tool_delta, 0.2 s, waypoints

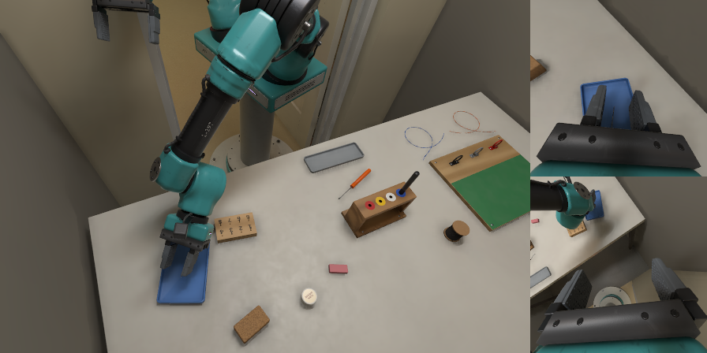R -266 388 610, -1 79 -62, -100 -1 1, 94. L -152 670 213, -26 52 -81, -95 1 31, 38. Camera 739, 5 83 56, 100 -6 0

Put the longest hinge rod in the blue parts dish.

R500500500 L521500466500500500522
